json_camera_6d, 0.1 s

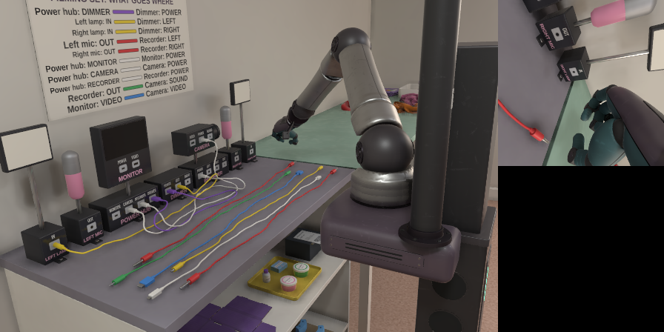R 149 -90 1665, 31 59 75, -81 -24 53, 11, tips 17 29 106, 18 65 108, 6 43 74, -10 40 66, -22 39 59. Base. Camera 519, -5 -95 -30
{"arm": {"position": [0.149, -0.090, 1.665], "rotation": [-0.491, 0.771, -0.405, -0.814, -0.239, 0.530], "gripper": 0.011, "thumb": [0.017, 0.029, 0.106], "index": [0.018, 0.065, 0.108], "middle": [0.006, 0.043, 0.074], "ring": [-0.010, 0.040, 0.066], "little": [-0.022, 0.039, 0.059]}, "base": [0.000, 0.000, 0.000]}

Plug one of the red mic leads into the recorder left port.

{"arm": {"position": [0.163, -0.041, 1.697], "rotation": [-0.370, 0.820, -0.437, -0.857, -0.119, 0.502], "gripper": 0.011, "thumb": [0.017, 0.028, 0.107], "index": [0.018, 0.065, 0.108], "middle": [0.006, 0.044, 0.074], "ring": [-0.010, 0.040, 0.066], "little": [-0.021, 0.039, 0.060]}, "base": [0.000, 0.000, 0.000]}
